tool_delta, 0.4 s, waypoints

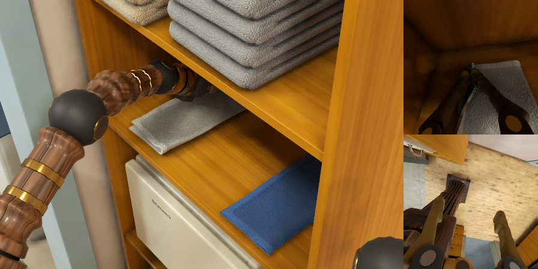R 172 737 359, 0 100 0, 63 0 -77, 100. L 0 870 1121, 54 58 61, 75 -1 -66, 2. Camera 2137, -2 68 74, 100 4 0

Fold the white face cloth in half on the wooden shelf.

R500500500 L502492501500500500538
